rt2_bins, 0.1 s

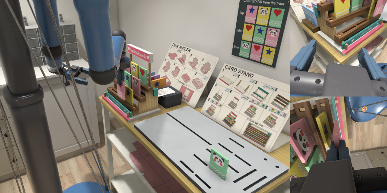R 339 77 184, 0 -1 -100, -100 9 0, 7. L 304 376 119, 65 -71 -25, -76 -62 -19, 94. Base. Camera -253 -914 666, 54 72 -44, 80 -61 -1

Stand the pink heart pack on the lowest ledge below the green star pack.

0 135 141 125 128 128 128 243 128 128 128 128 128 128 0 128 128 128
